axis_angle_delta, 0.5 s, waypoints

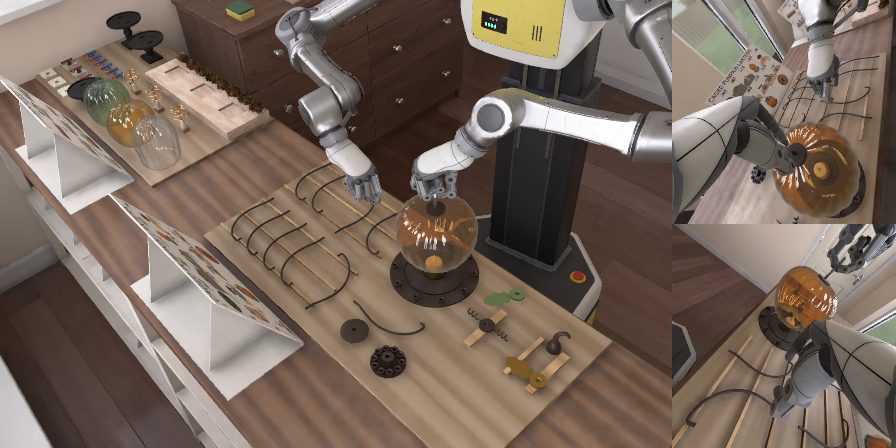R 520 -143 885, 0 2 -100, 21 98 2, 28, tips 15 20 122, 17 81 123, 7 47 80, -11 44 71. L 556 75 1015, 0 0 -100, -60 80 0, 0, tips 18 -41 122, 20 -58 124, 7 -48 68, -11 -47 60. Base. Camera 1386 620 1903, -51 -51 -69, -63 77 -10

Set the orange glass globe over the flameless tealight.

right position: 0.0 0.0 0.0; rotation: -1.00 -0.06 -0.04 0.1; gripper: 2.9; thumb: 0.0 0.0 0.0; index: 0.0 -0.1 0.0; middle: 0.0 0.0 0.0; ring: 0.0 0.0 -0.1
left position: 0.0 0.0 -3.2; rotation: -0.87 -0.24 -0.42 0.1; thumb: 0.2 -2.1 -1.0; index: 0.4 1.9 -1.2; middle: 0.0 0.0 0.0; ring: 0.0 0.0 0.0
base: 0.0 0.0 0.0
